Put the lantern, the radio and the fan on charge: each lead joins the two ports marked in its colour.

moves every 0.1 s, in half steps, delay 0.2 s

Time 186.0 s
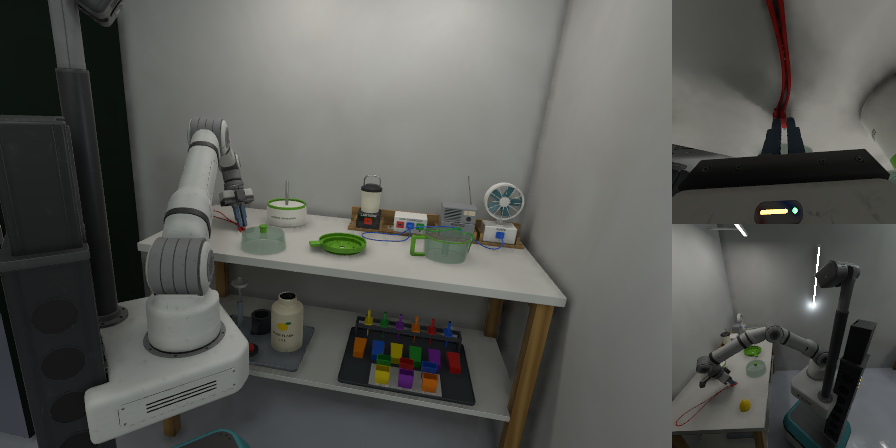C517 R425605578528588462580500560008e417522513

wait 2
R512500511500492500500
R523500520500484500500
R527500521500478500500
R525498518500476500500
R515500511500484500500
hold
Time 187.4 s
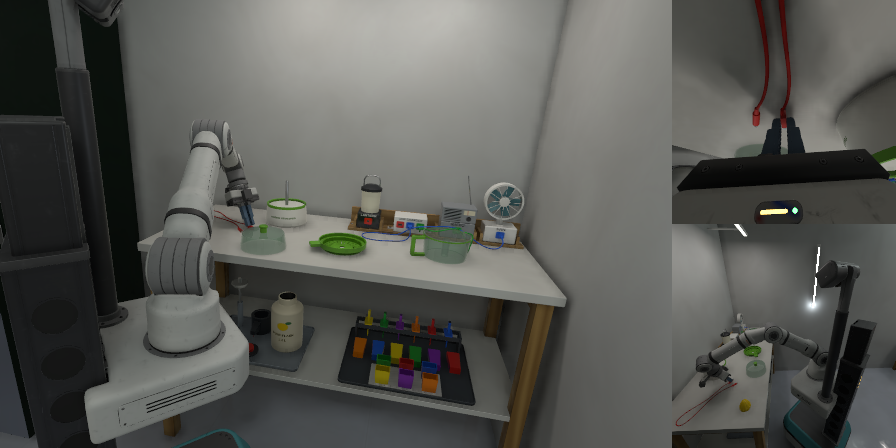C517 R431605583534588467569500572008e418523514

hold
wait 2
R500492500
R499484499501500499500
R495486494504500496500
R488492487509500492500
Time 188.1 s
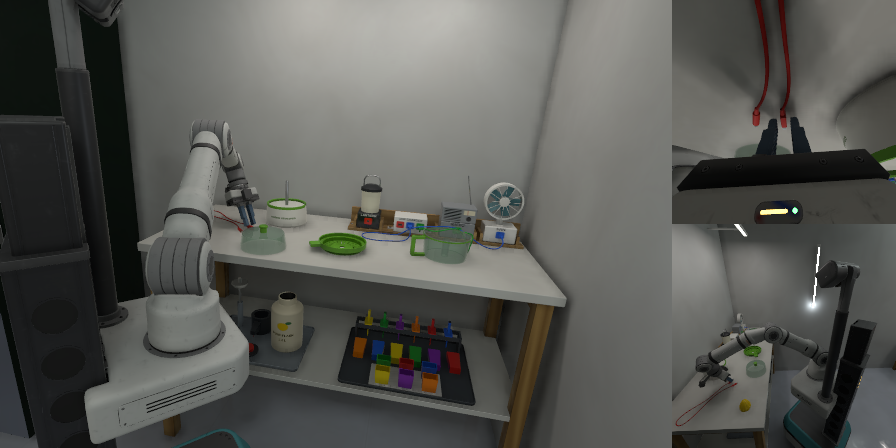C517 R431605583534588467569500572018e418523514

R484500482513500488500
R483502481516500485500
R489504488510500491500
R497504497504500496500
R501510501
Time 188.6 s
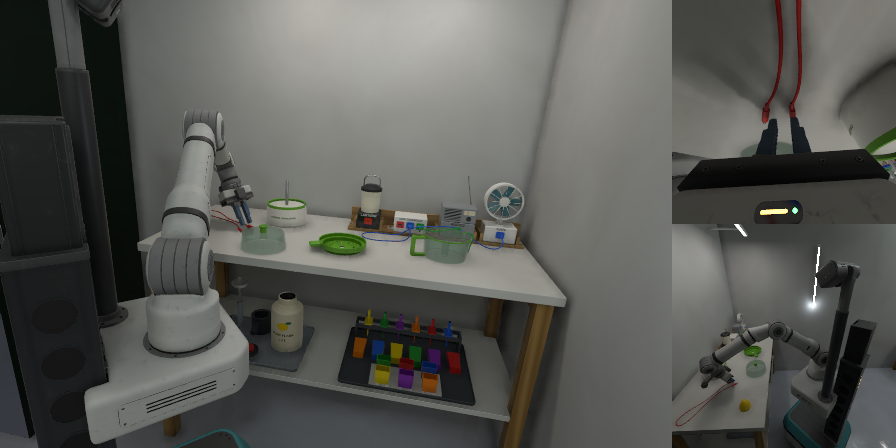C517 R428603579541588476568488572018e415516509

R499510499
R499508499
hold
hold
hold
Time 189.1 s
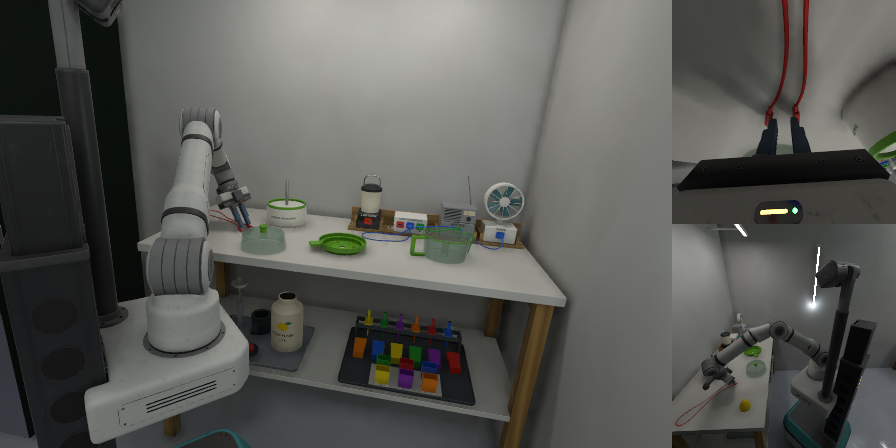C517 R427605579543587477568485572018e414516508

R501504501501500499500
hold
R503502503501500499500
R504502504
R505502506500500500500
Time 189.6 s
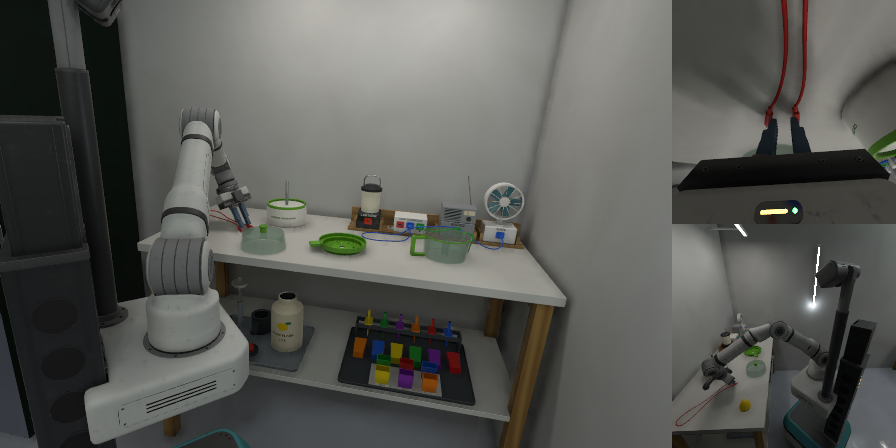C517 R428605579544587478568484572018e414516508

R505500506499500501500
R507502507494500505500
R508502509491500508500
R508504509490500509500
R508506509491500511500
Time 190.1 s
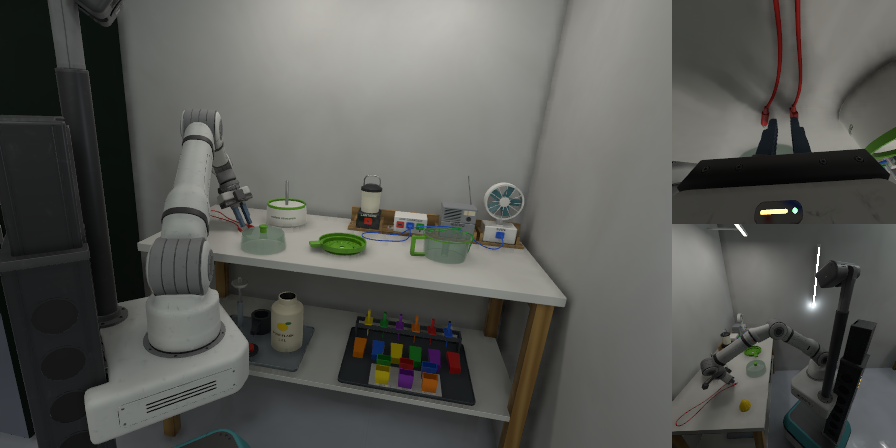C517 R429604580543587477568486572018e415517509

R508510506491500511500
R508512506491500508500
R507514505491500505500
R505514506496500504500
R504506504497500503500
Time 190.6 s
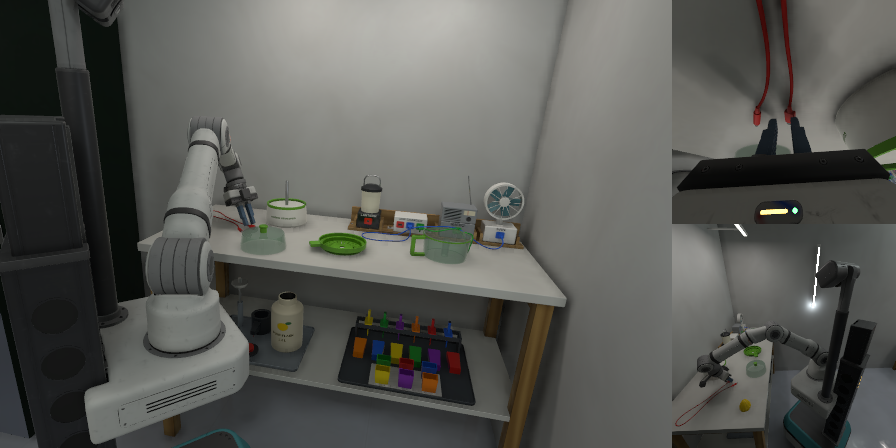C517 R431605583536588470569497572018e418522513

hold
hold
hold
R500506500510500491500
R500504500519500483500
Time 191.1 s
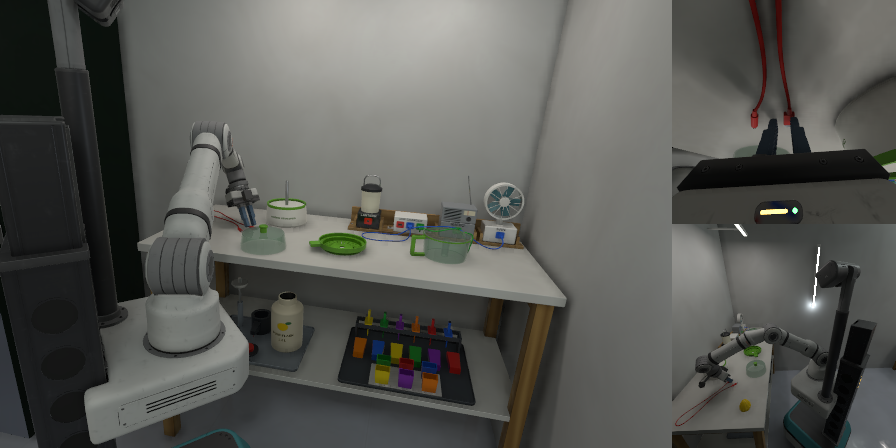C517 R431606583534588467569500572018e418524515

R499504499522498480500
R500504500521498481500
R500502500519500483500
R501502501518500484500
R503500506510500491500
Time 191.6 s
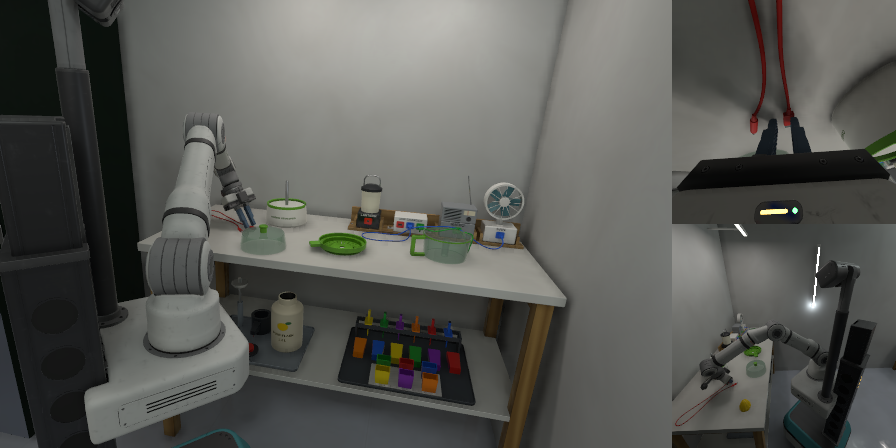C517 R431607583547586480567480571018e415519510

R507500510
R509500510
R508500509
hold
R501500501
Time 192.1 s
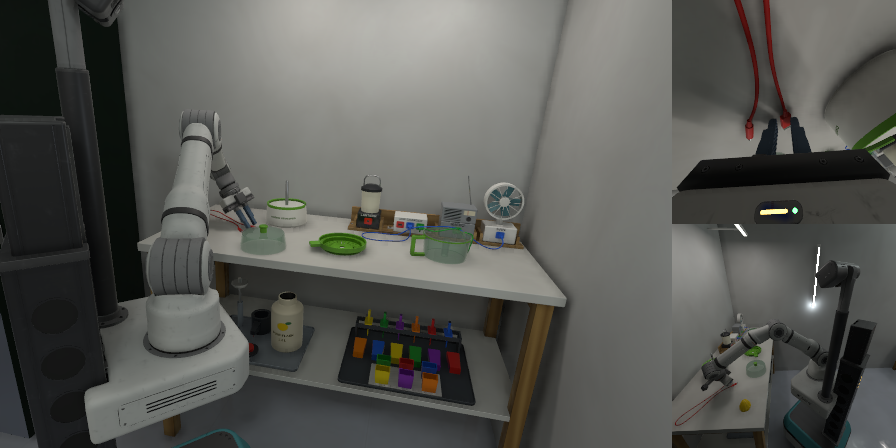C517 R432607585553584487565469569018e414517509

hold
hold
hold
hold
hold
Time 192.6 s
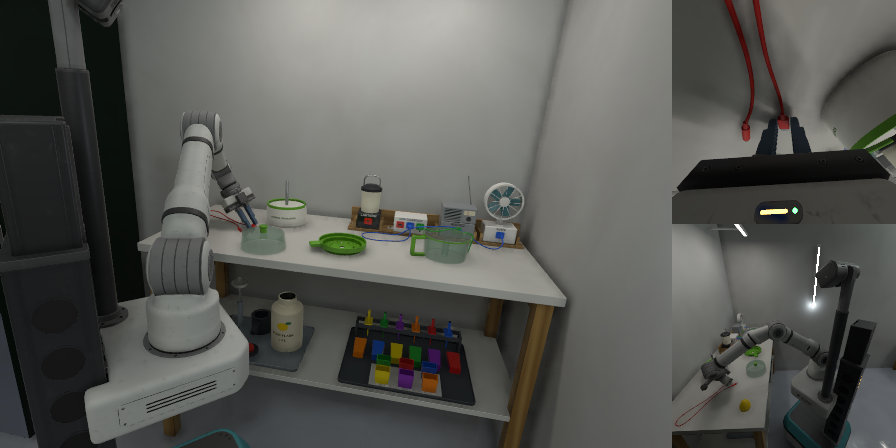C517 R433607585553584487565470569018e414518510

hold
hold
hold
R501500501494498508500
R503502500485496516500
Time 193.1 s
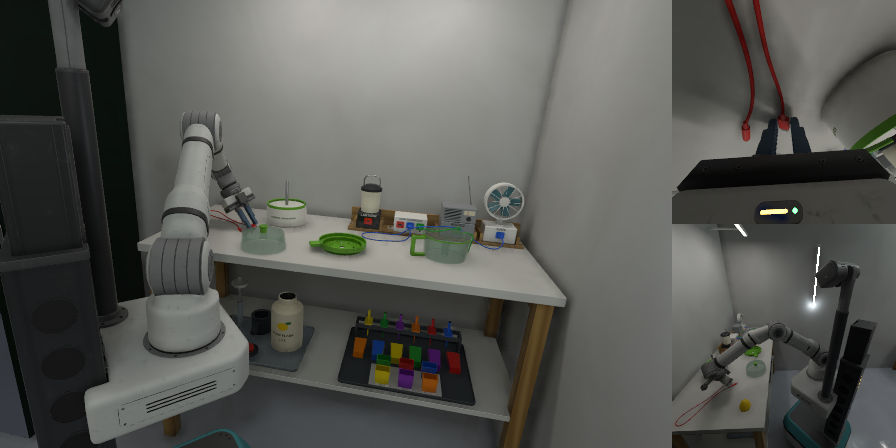C517 R433607585553584487565470569018e414518510

R504504502479496519500
R501506501479496516500
hold
R500500500497498503500
hold
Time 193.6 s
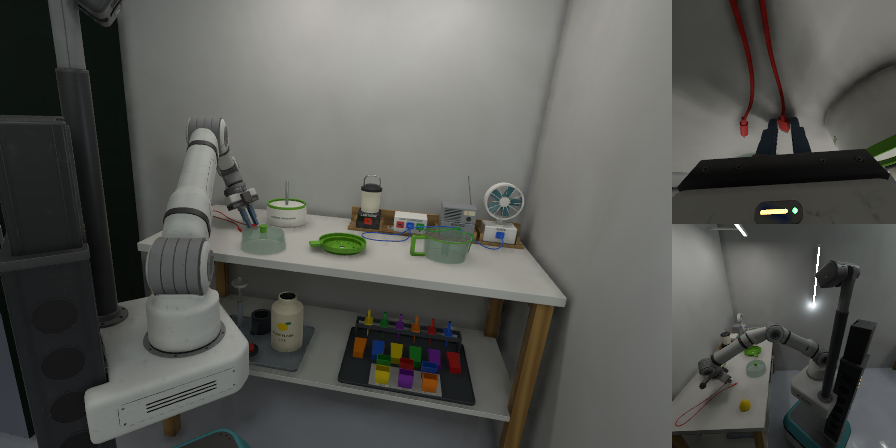C517 R433607586543587477566487574018e417522513

R501500499500500500497
hold
hold
hold
R500500500500500500497
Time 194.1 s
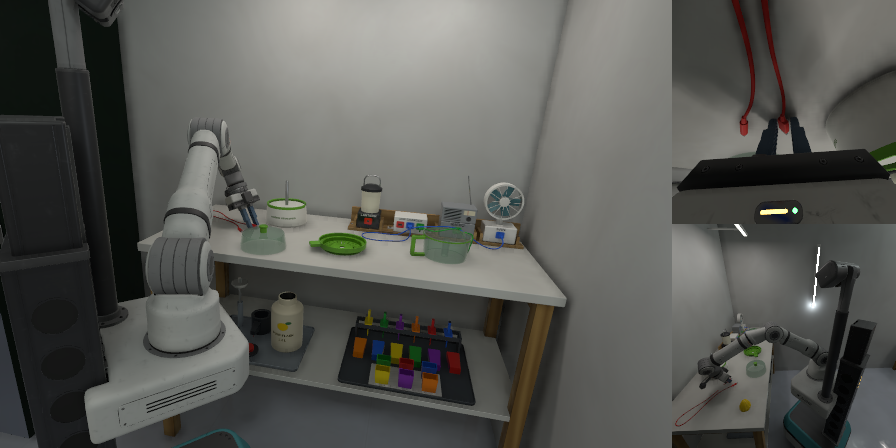C517 R434608586542588476566489575017e417522513

hold
R500500500500500500497
hold
R500498500500500500497
hold
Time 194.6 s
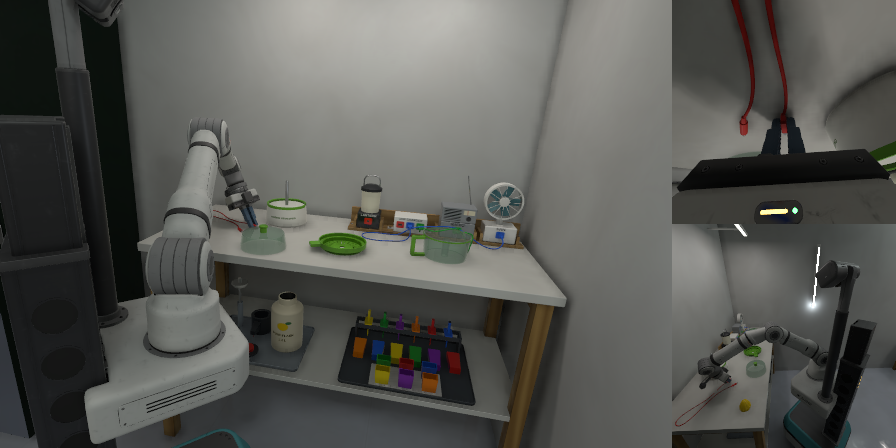C517 R434608586542588476566489575009e417522513

hold
hold
R500504500491500502500
R500506500484500506500
R501508501484502506500
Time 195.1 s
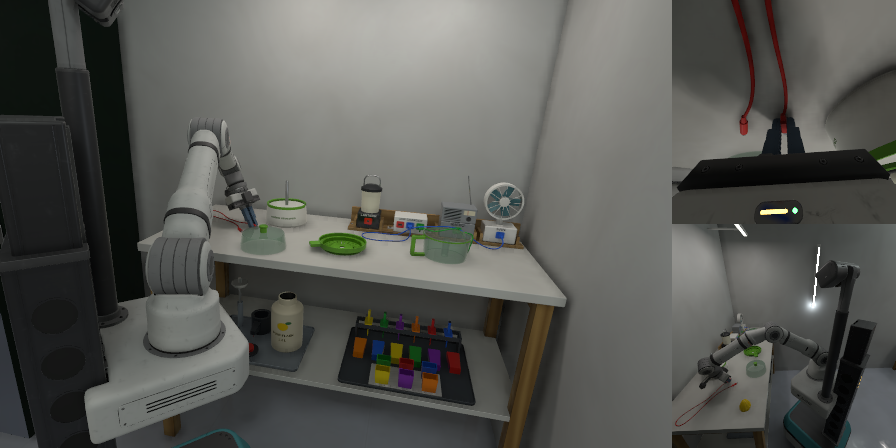C517 R434607586542588476566489575008e417522513

R501508501490500507500
R501508501496500504500
hold
hold
R499504499
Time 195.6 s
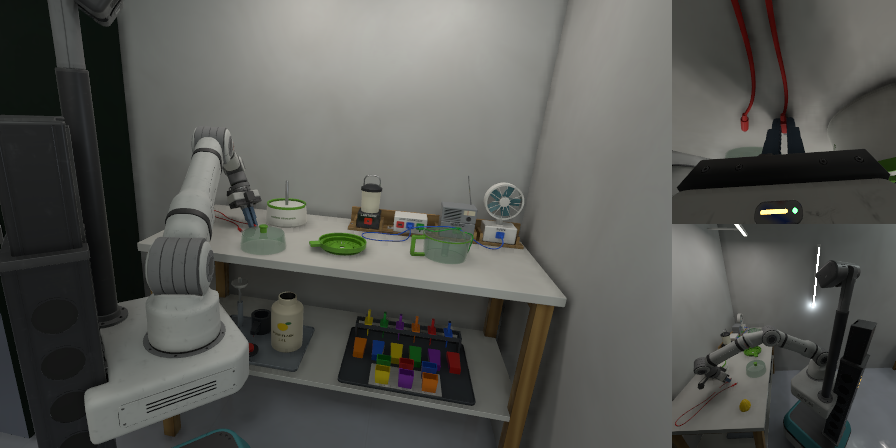C517 R433608586537587467566500575008e418528517

R496500496501502501500
R488500489503504503500
R484500485504506504500
R488500489
R497498497501502501500
hold
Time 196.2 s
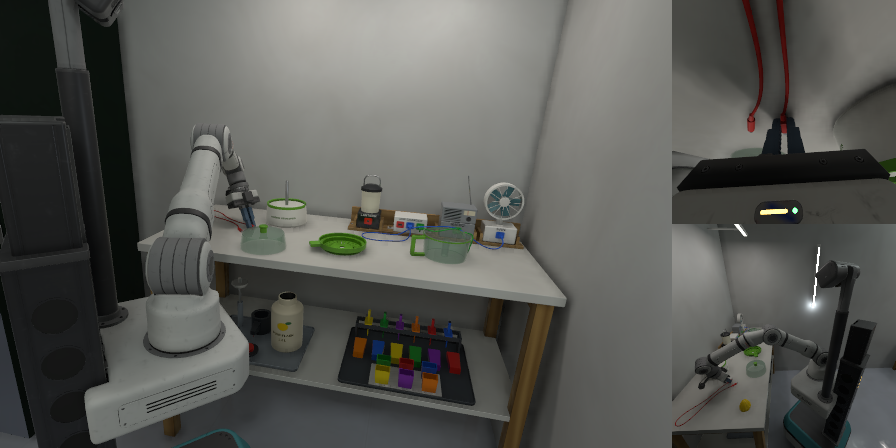C517 R431608584535588467568500573008e418525516

hold
R500500500
R500500500500500500511
hold
hold
hold
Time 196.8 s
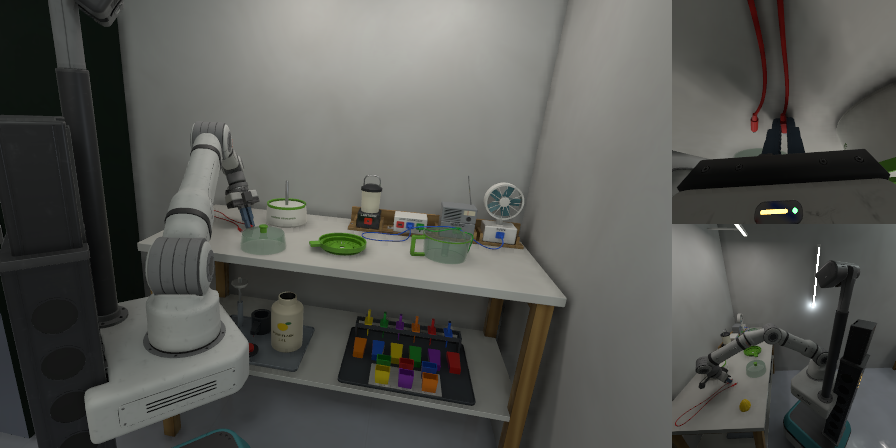C517 R431608583534588468569500572008e418525515

hold
hold
R500490500
R500482500
R500478500
R499480499
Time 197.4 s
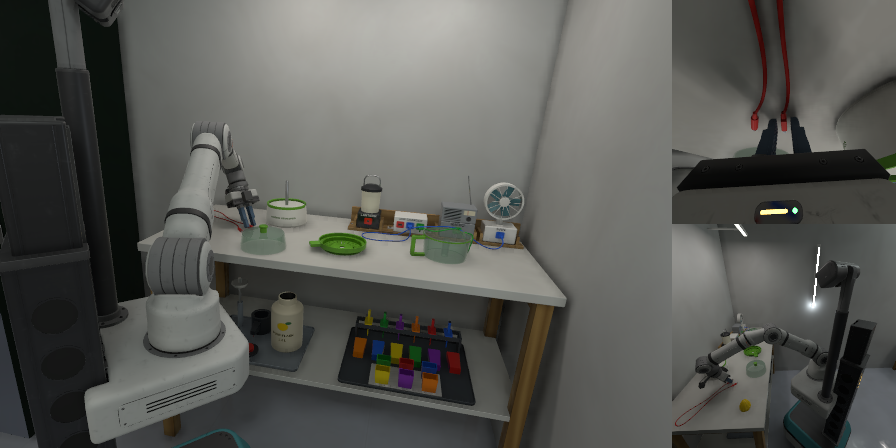C517 R431606584534588467569500572019e418525515

R495488494504500496500
R488496487509500492500
R484500482515500487500
R484504482518500484500
R489504488512500489500
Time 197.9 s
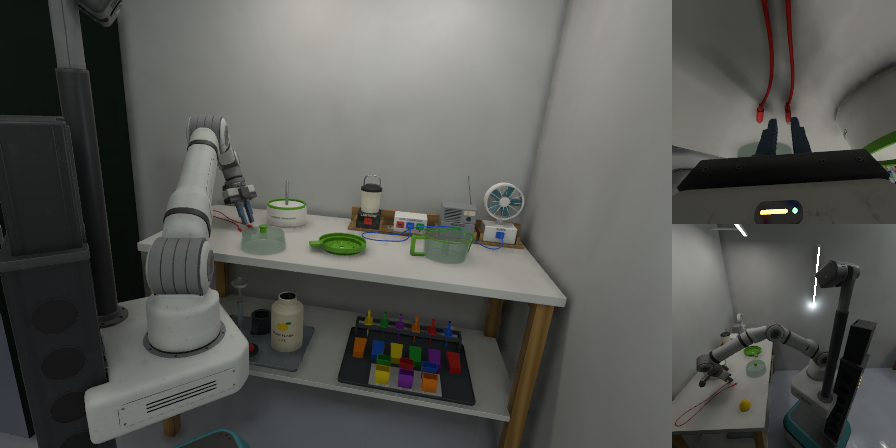C517 R429603582537588471569494572019e417521512

R496504496
R500508500
R500510500
R500508500
hold
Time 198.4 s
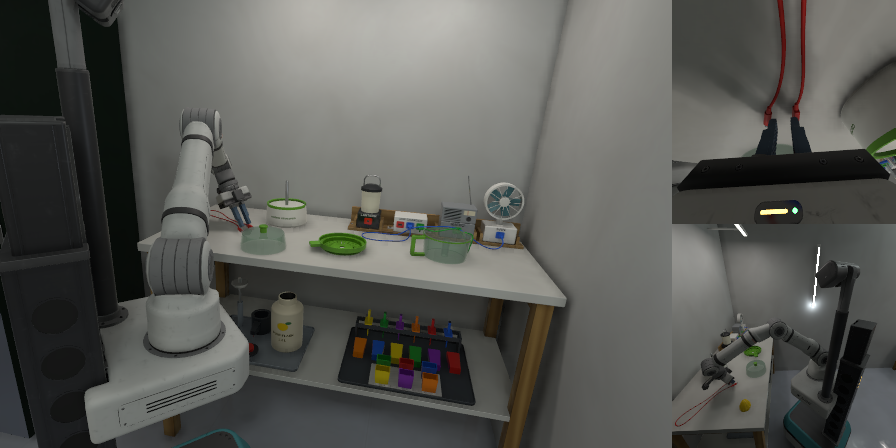C517 R427605580543587478568485572019e414516508

hold
R500500500
R500498500
R497496503
R494498505
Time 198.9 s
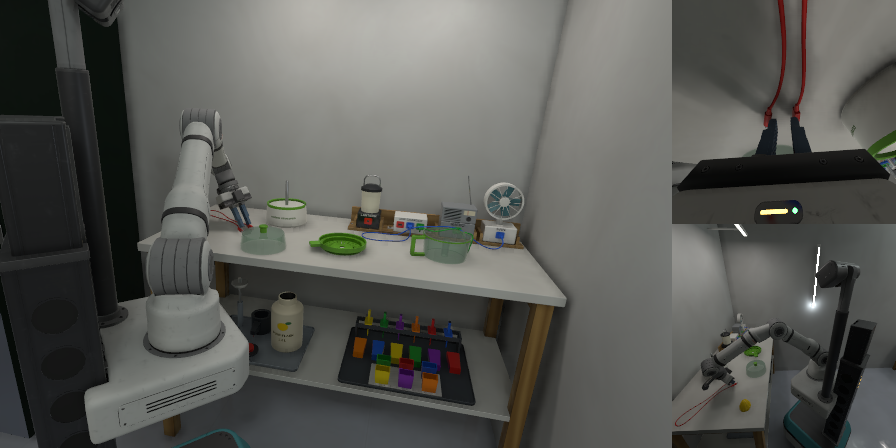C517 R427605580543587478568485572019e414516509

R494502505
R499506501
hold
hold
hold
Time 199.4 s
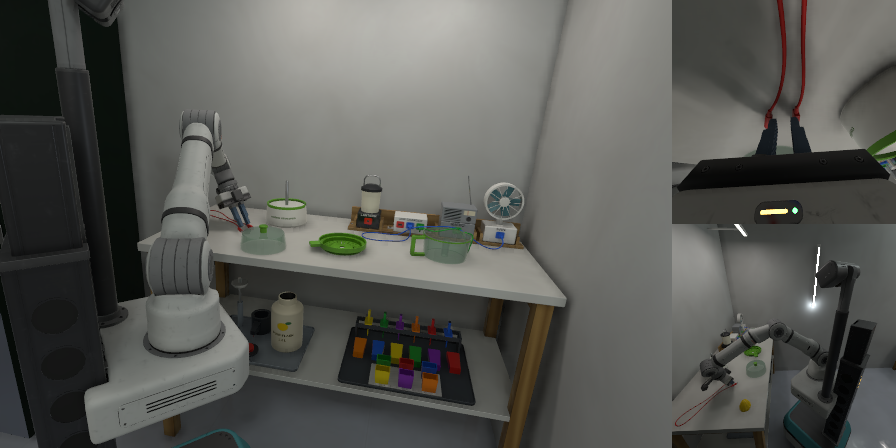C517 R427605581543587478568485572019e414517509

R501504501501500499500
hold
R503502503
R504502504
R505502506
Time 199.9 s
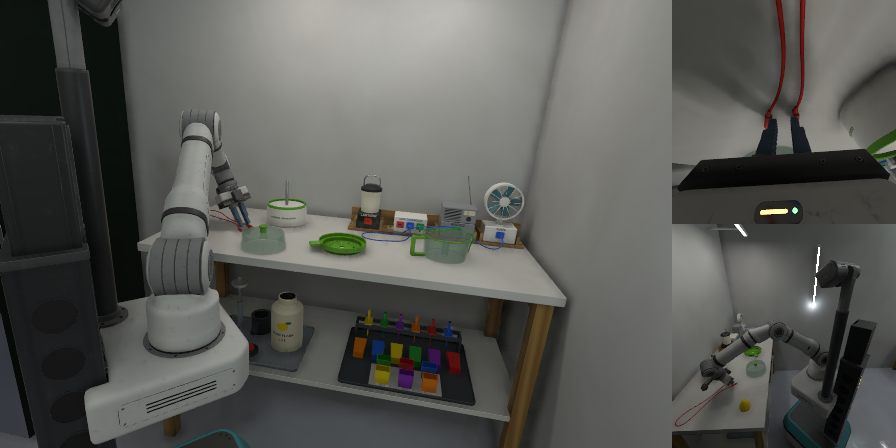C517 R427605581544587478568484571019e414517509

R505502506499500501500
R508502506494500505500
R510502508491500508500
R508504509490500509500
R508506509490498509500
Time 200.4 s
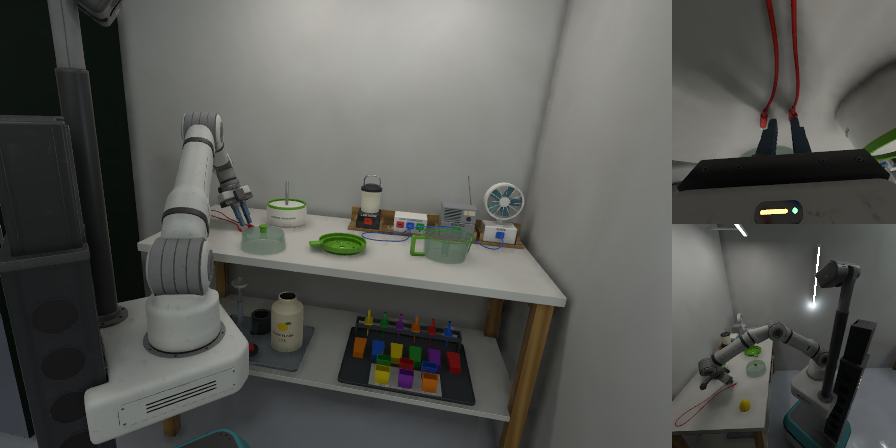C517 R428604582542588476568487572019e414519510

R508510506490500509500
R508512506491500508500
R505514506493500507500
R505514506496500504500
hold
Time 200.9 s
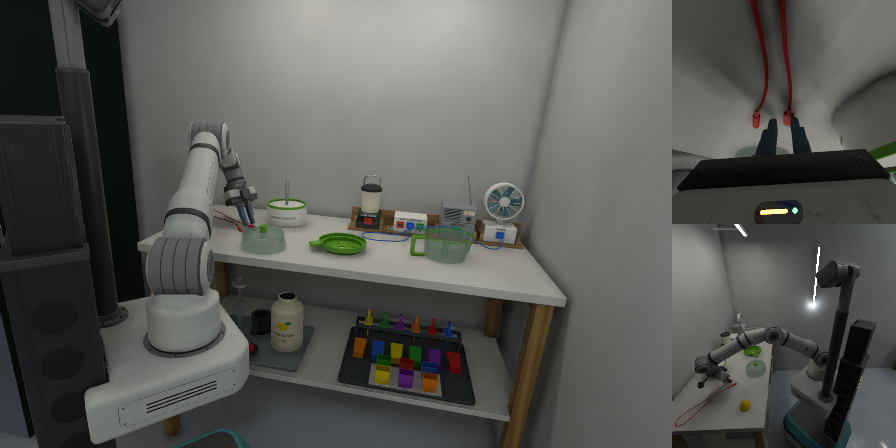C517 R430606584535588469569498573019e417524515

hold
hold
R501504499509500492500
R500504500519500483500
R499502499522500480500
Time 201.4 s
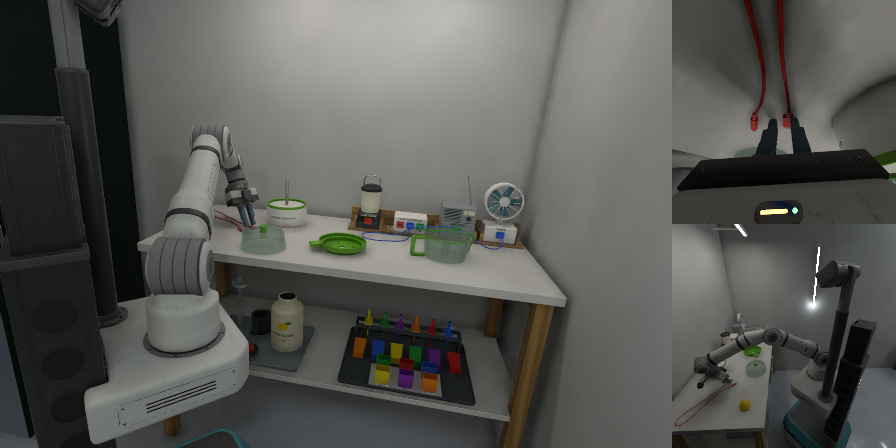C517 R430606585535588468569499572018e418526516

R500502497521500481500
R501500499519500483500
R503500500518500484500
R506500503510500491500
R510498505
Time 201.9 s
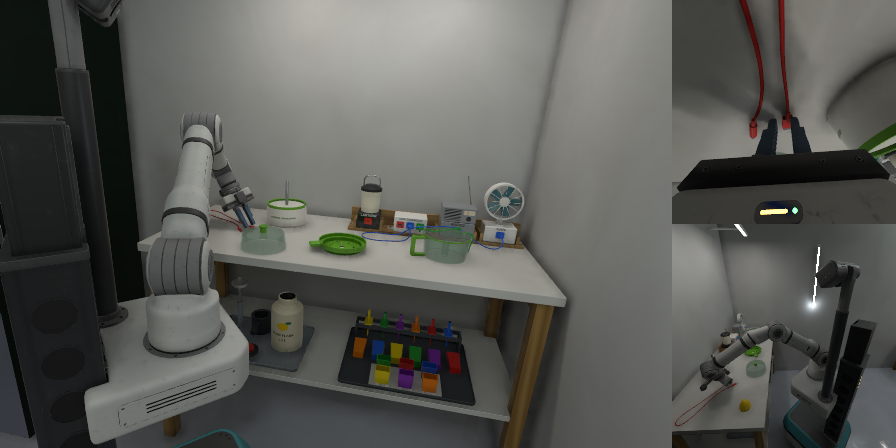C517 R431607585550585485566473570019e414519510

R512500508
R510500508500500500497
R505500506
R504500504500500500497
R503500503
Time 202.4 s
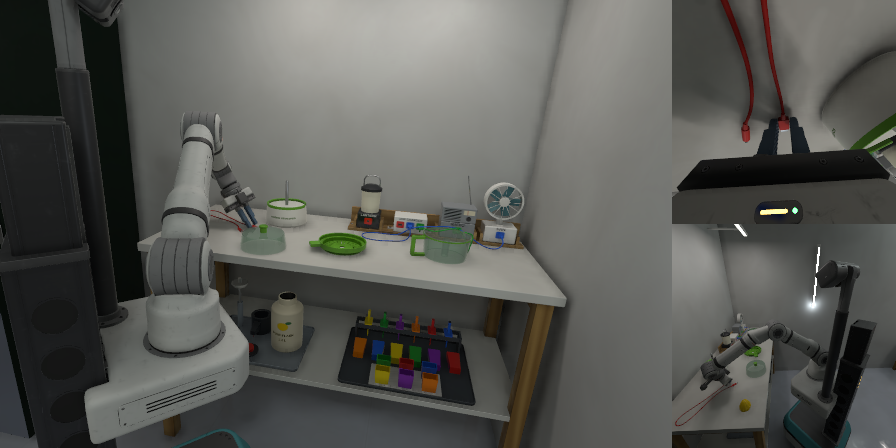C517 R433607586552584487566469569016e414518510

R503500503
R501500501500500500496
R500500500500500500509
hold
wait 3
R500502500488500505500
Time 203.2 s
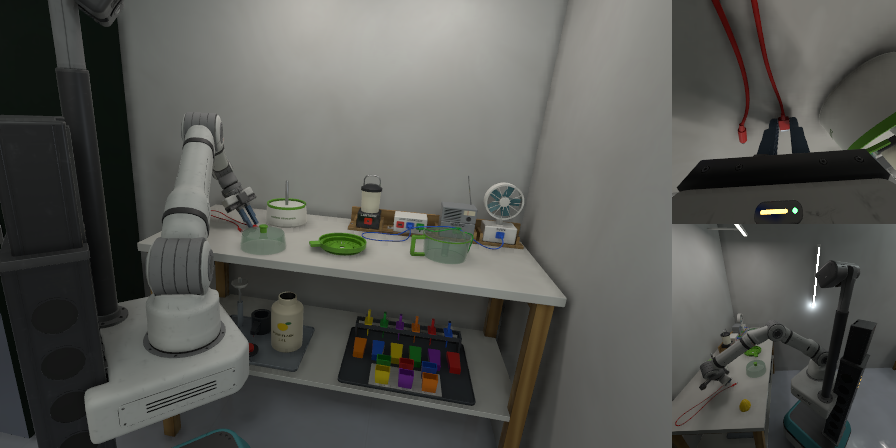C517 R433607587552584487566469569016e414519511

R501506501478502509500
R503508503475502514500
R501508501478500517500
R501508501481500520500
R501508501482500519500
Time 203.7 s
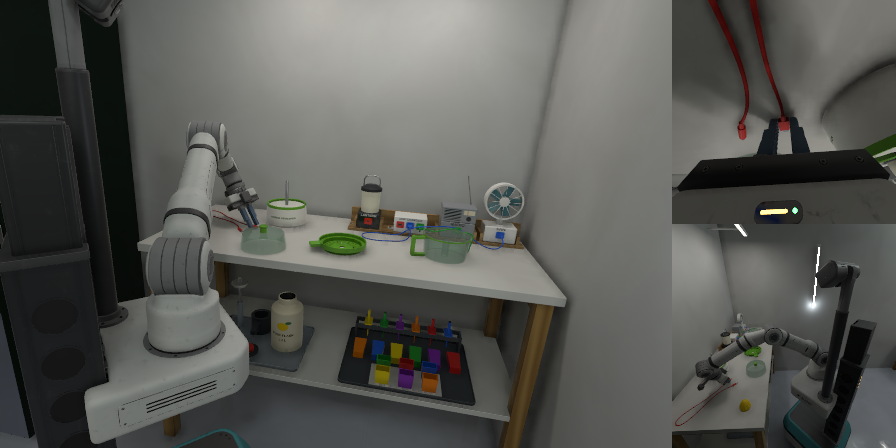C517 R434607587545585475568485572016e416524515

R501506499488500511500
R501504499496500504500
hold
hold
R500502500500500500490
R500498500
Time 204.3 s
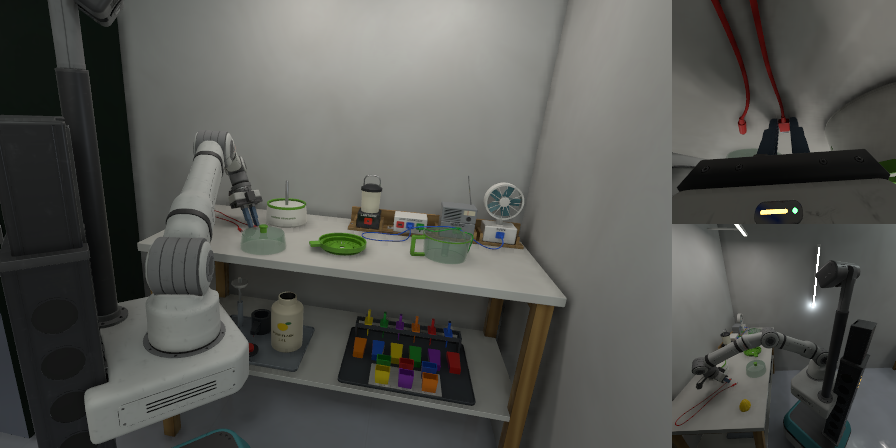C517 R434608587536587466569500573016e419531519

R500488500
R501472501
R503444503504498502500
R504418507507494505500
R511394515514486509500
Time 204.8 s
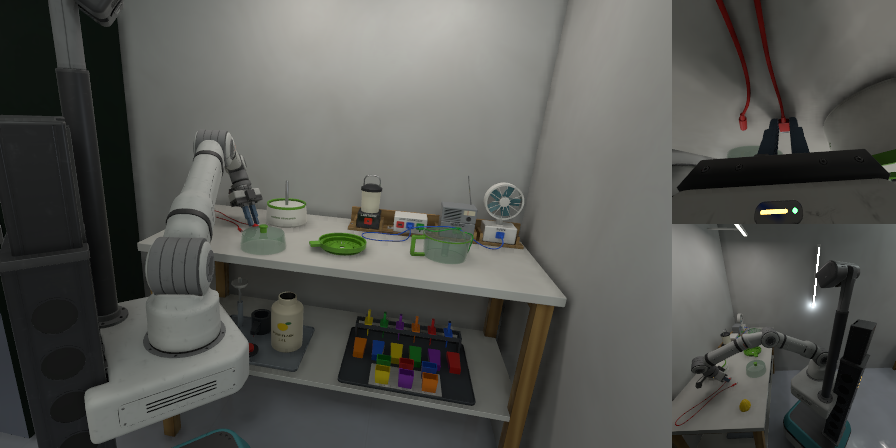C517 R434605588536587466569500573015e419530518

R514382522519480512500
R517374519522478512500
R518372516523478511500
R518372511525478510500
R520374504524476508500
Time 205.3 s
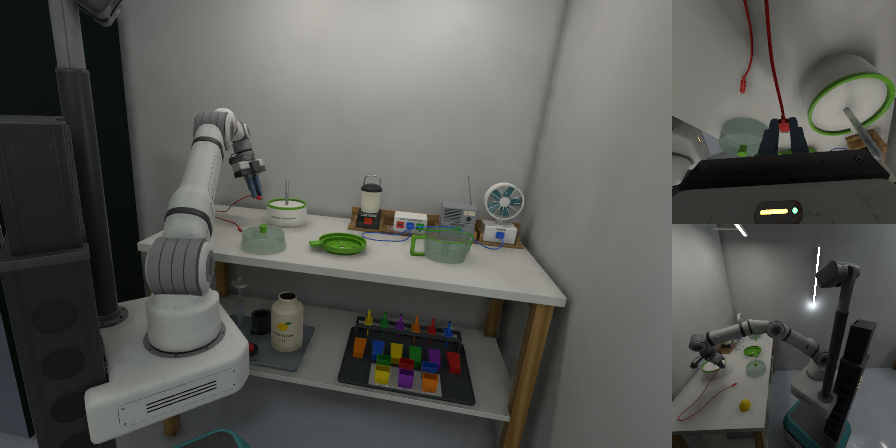C517 R437577592532593483558495581015e422516509

R523374496522474507500
R530378494520472504500
R553394487510468505500
R582420483500464506500
R606462480484460509500
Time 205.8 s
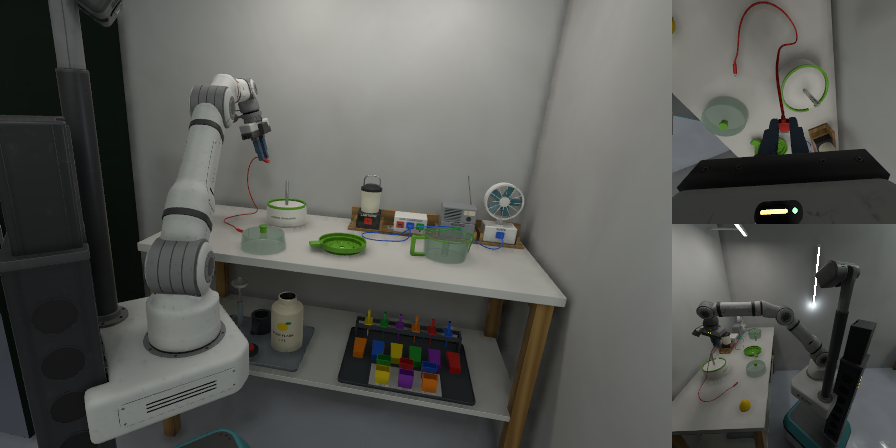C517 R443543592526596510539480590015e426501495

R616498476475458511500
R619530476472456514500
R617540475477454516500
R616544476485452516500
R614548481493450517500
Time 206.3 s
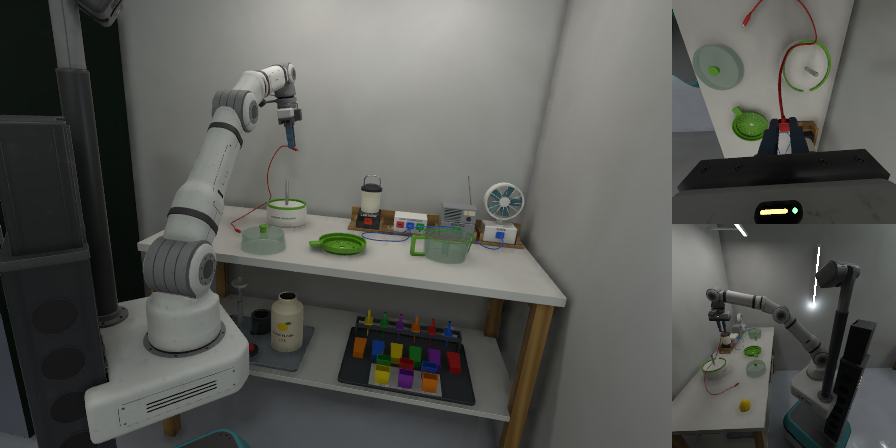C517 R470535586513599504504495600015e441505497

R613550482505446514500
R614550486515446511500
R614550486522446504500
R614552486526448499500
R614550483529450493500
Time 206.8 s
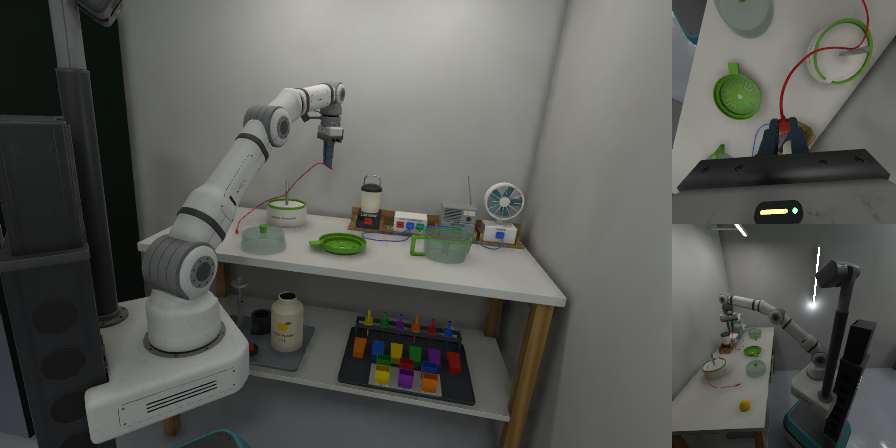C517 R501548580497600505458494591015e460512498

R617552483532450488500
R617552483531452480500
R616554485528454477500
R614554486526456472500
R615556488524460467500
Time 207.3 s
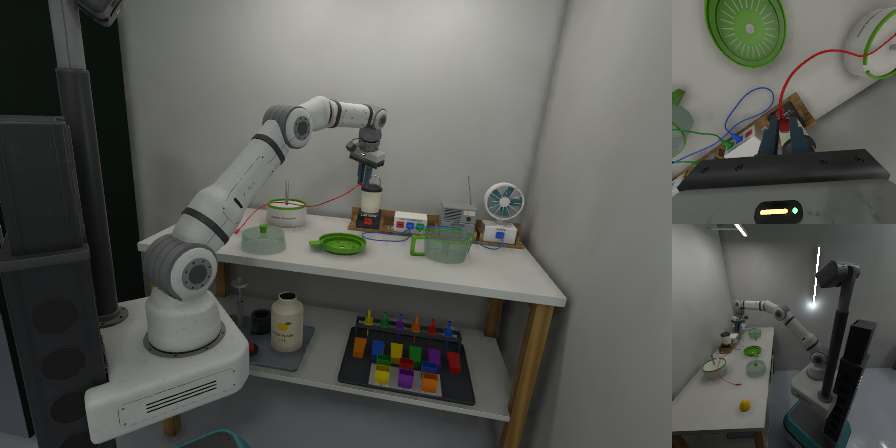C517 R532563576497596529421480558015e474511488

R605556491522466467500
R592558498516472470500
R562552515508482479500
R531542526
R509524522502498496500
